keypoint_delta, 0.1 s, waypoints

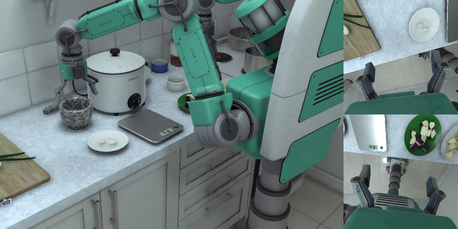R 120 579 1518, 0 100 0, 78 0 62, 116. L -295 625 1233, 0 100 0, 78 0 63, 116. Base. Camera 860, 1 48 88, 100 -2 0

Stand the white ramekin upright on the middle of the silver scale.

R498500497500501501500500501 L498501497501500502501501501 B500500500
